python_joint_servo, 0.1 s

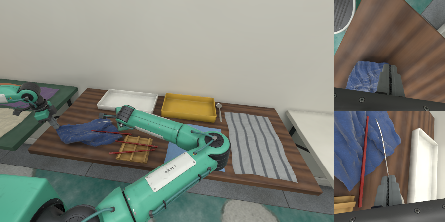R joints 99 54 -100 120 -117 45 -35, 617 -144 88, 58 44 -68, 67 22 71, 2. L joints 106 45 -103 110 -79 75 -3, 555 164 72, 6 -16 -99, 92 40 -1, 2. Torso joints 472. Base. Camera -41 -431 698, 78 4 -62, 8 -100 4
right.servo_j([1.723, 0.938, -1.754, 2.088, -2.037, 0.790, -0.610])
right.gripper.move(0.002)
left.servo_j([1.854, 0.782, -1.803, 1.924, -1.380, 1.303, -0.052])
left.gripper.move(0.002)
torso.move(0.472)
base.move(0.000, 0.000, 0.000)

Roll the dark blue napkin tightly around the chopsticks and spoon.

right.servo_j([1.724, 0.945, -1.754, 2.086, -2.030, 0.787, -0.621])
right.gripper.move(0.000)
left.servo_j([1.855, 0.784, -1.803, 1.926, -1.378, 1.304, -0.053])
left.gripper.move(0.000)
